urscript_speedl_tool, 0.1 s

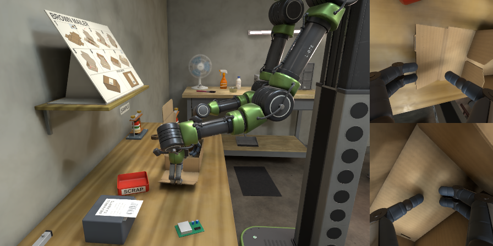R 14 495 1077, -3 100 -1, 81 3 59, 26, tips 0 -22 130, 12 21 131, -12 21 130. L -27 449 807, 4 97 24, 16 -24 96, 48, tips 0 33 129, 12 -32 132, -12 -33 132. Base. Camera 498, 0 28 96, 100 1 0

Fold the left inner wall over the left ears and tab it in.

speedl(in_tool([0.001, -0.004, 0.002, 0.00, 0.00, 0.00]), a=5) # right
rq_move(181) # right
set_thumb([0.000, 0.000, 0.000]) # right
set_index([0.000, 0.000, 0.000]) # right
set_middle([0.000, 0.000, 0.000]) # right
speedl(in_tool([-0.001, 0.001, 0.073, 0.00, 0.00, 0.00]), a=5) # left
rq_move(159) # left
set_thumb([0.000, 0.000, 0.000]) # left
set_index([0.000, -0.003, -0.013]) # left
set_middle([0.000, 0.005, -0.012]) # left
set_base([0.000, 0.000, 0.00])
